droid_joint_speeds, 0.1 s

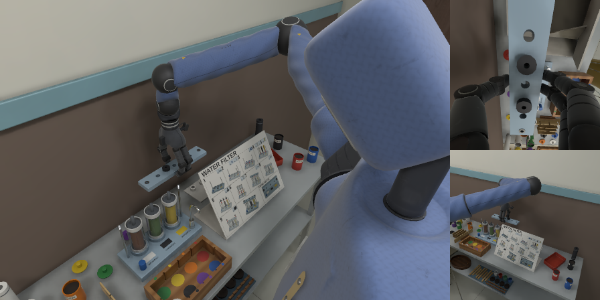R joints 118 59 -124 113 -76 9 -24, 677 -431 1116, 0 0 -100, -96 27 1, 53, tips 0 -38 176, 15 38 178, -15 38 178. Torso joints 842. Base. Camera 148 288 1822, 33 -74 -58, -91 -42 2

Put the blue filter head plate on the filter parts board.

[0.05, 0.27, -0.14, -0.19, -0.03, -0.05, -0.46, 0.75, 0.000, 0.000, 0.000, 0.000, 0.000, 0.000, 0.000, 0.000, 0.000, -0.009, 0.000, 0.000, 0.00]
